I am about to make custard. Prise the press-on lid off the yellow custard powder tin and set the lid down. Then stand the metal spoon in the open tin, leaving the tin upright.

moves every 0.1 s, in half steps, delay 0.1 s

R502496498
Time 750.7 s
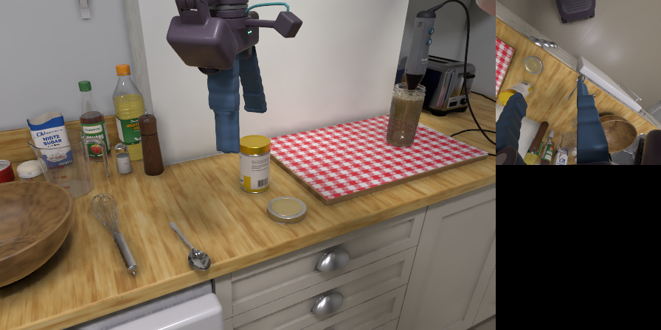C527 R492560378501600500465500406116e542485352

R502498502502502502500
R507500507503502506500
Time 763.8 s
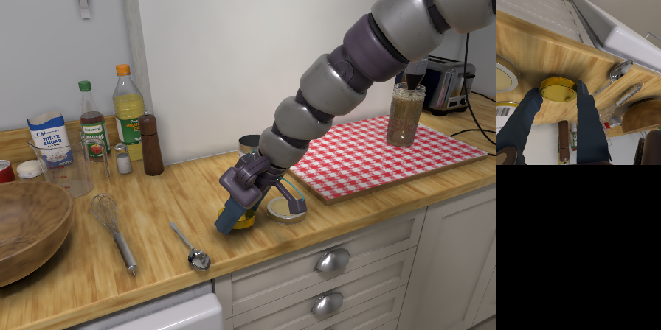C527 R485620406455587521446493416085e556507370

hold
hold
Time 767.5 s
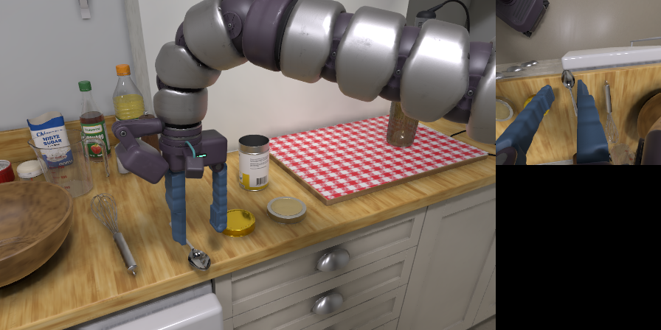C527 R470605381494600497413493451058e527518358

R504518500
R504536500
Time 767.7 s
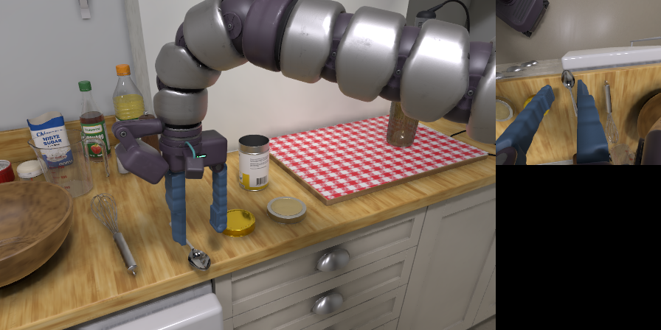C527 R470606381494600497413493451058e527519358

R502548500
R504550502
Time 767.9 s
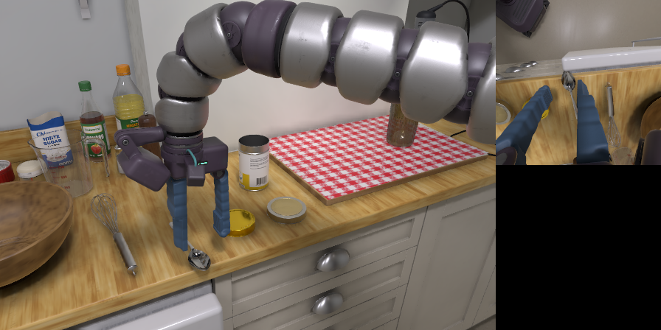C527 R470609381494600496413493451063e527520359

R506548501
R506538499
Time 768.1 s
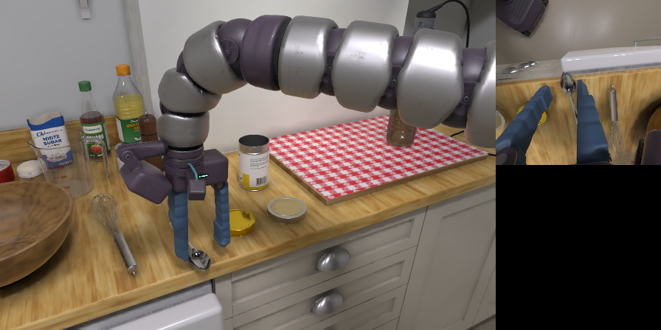C527 R470616381494600496413493451063e526523359

R502528500
R504516500
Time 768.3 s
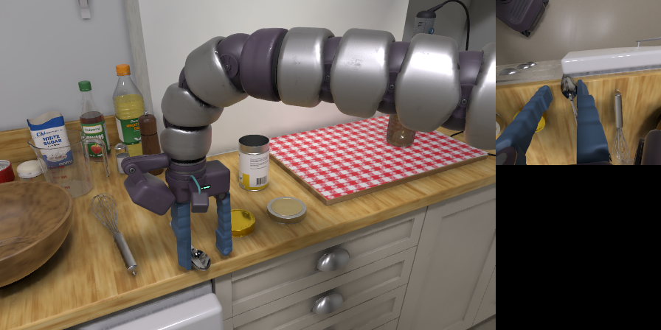C527 R471621381494600496413493451063e526525359

R504510500
hold
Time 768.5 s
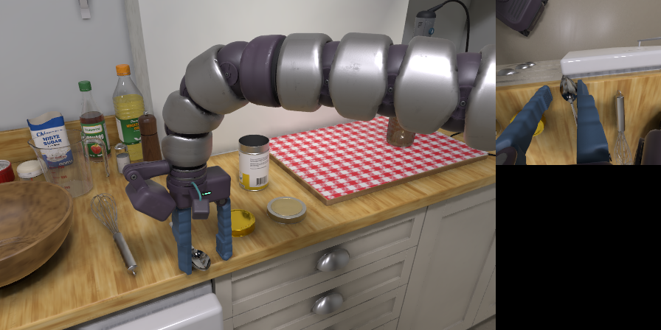C527 R471623381494600496413493451063e526526359

hold
R502502500500500502460
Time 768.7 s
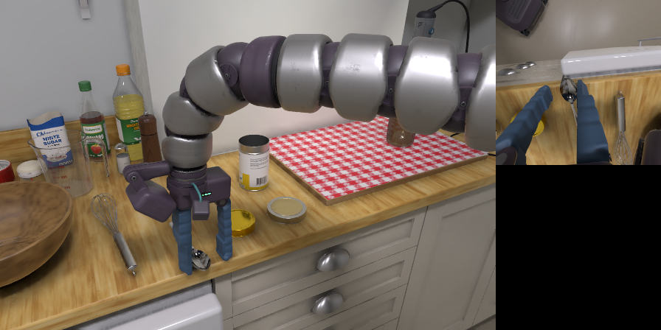C527 R471623381494600497413494451062e526527359

R502502500500500502460
R502502500498500502460
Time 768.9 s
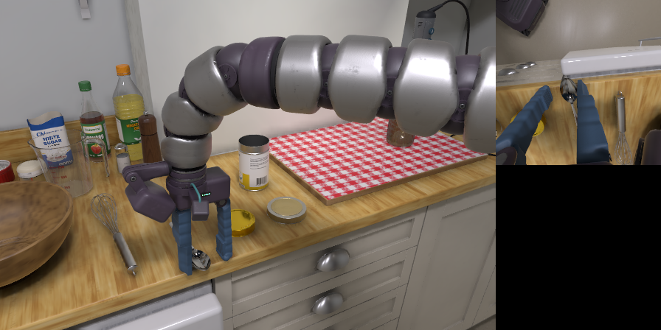C527 R471623381495600497413494451062e525527359

R500502496498498502460
R500502498500498502490
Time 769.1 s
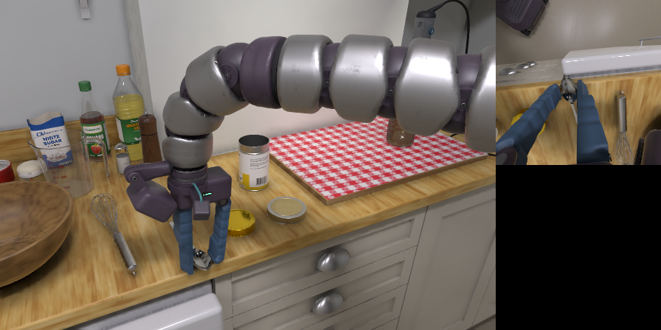C527 R471623382495600497413494451039e526527359

R500502498500500502490
R500496498500500500490
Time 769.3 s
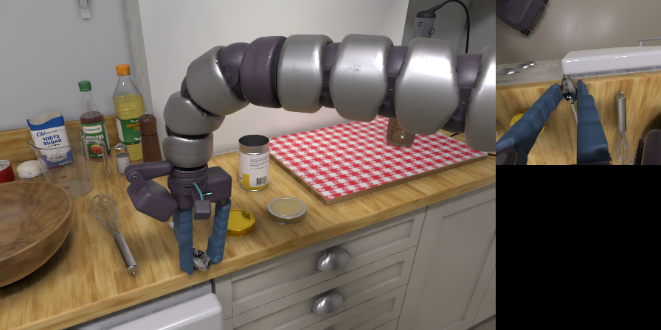C527 R471623382494600497413493451038e526526360

R500488498500500500500
R502472496
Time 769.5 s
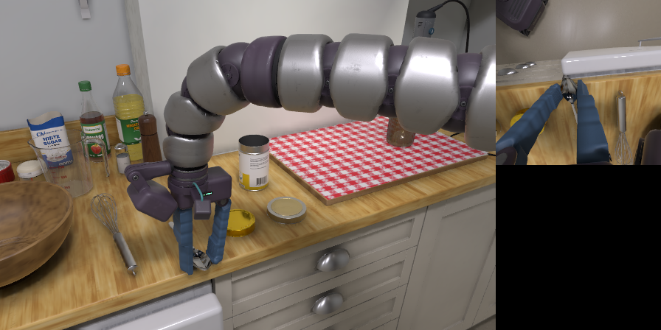C527 R471623382494600497413493451038e526527360

R504454498
R504454498
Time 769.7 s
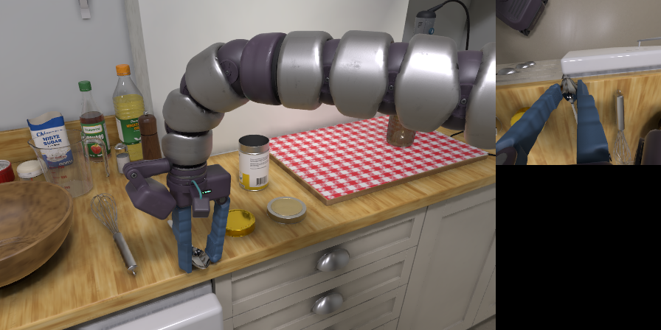C527 R471622381494600497413493451038e526525359

R502464500
R500478500
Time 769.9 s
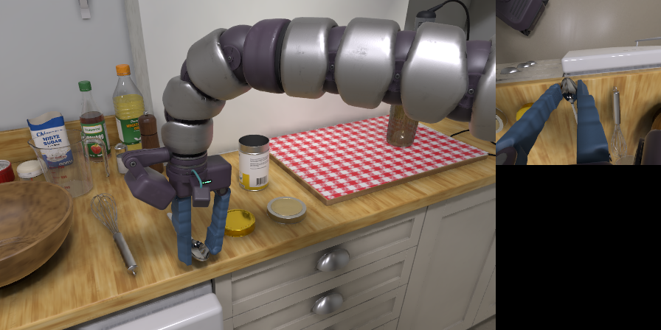C527 R471616381494600497413493451038e527521359

hold
hold
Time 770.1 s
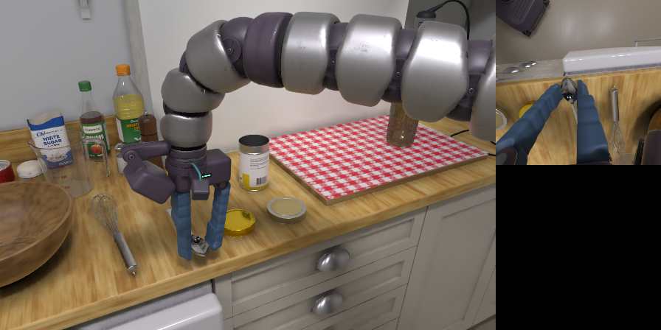C527 R471615381494600497413493451038e527521359

hold
hold
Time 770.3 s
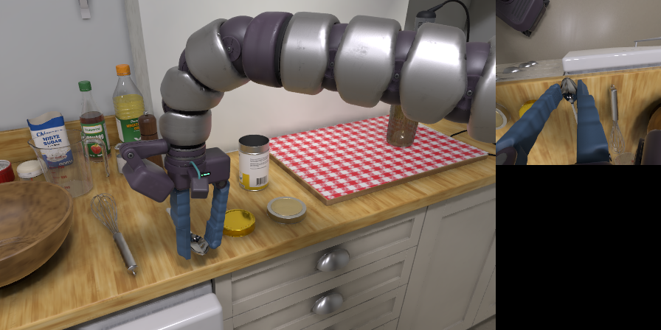C527 R471614381494600497413493451038e527521359

R510494503502498502500
R521494510502494502500
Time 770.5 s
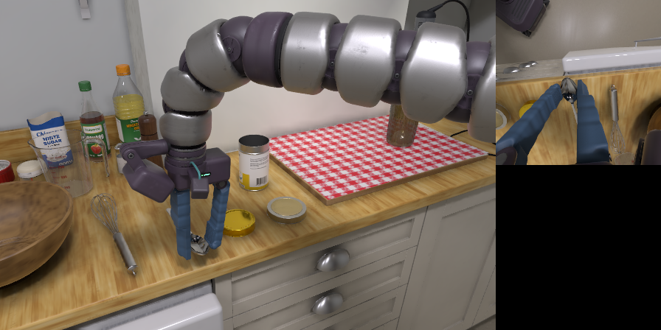C527 R471614381494600497413493451038e527521359

R540492520502486502500
R559496528504480502500
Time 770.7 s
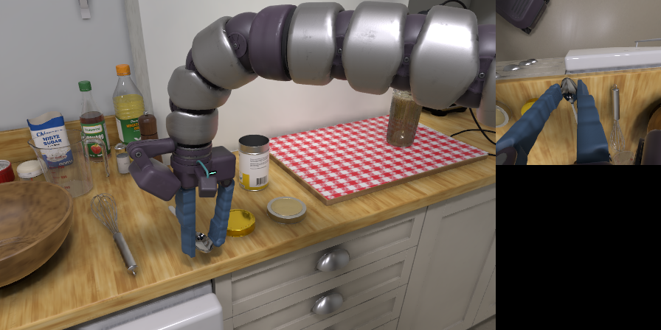C527 R474614383493600497415493448038e529518359

R574492537506478503500
R583490542506476503500
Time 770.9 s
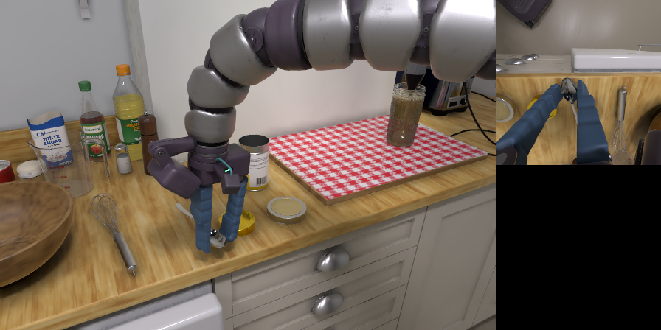C527 R481614387491600499420492441038e533512361

R585492544506472503500
R583496544506472503500
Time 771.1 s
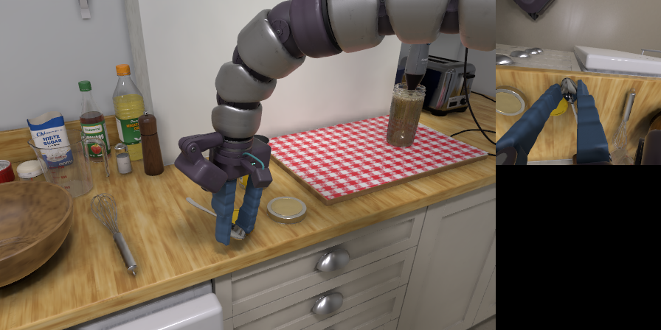C527 R490614391489599500426492433038e541506364

R572500537504478502500
R559510528504482500500
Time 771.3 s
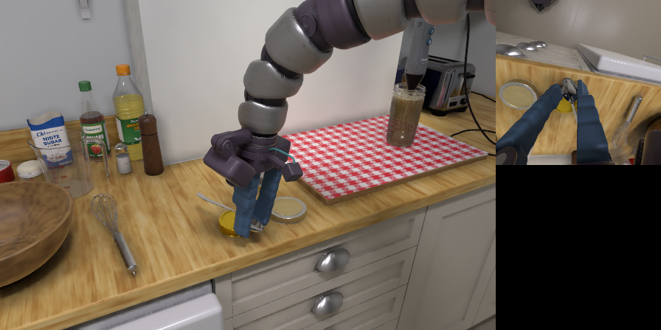C527 R497613395486599501432492427038e548502367

R536520522504488500500
R523530510502494498500
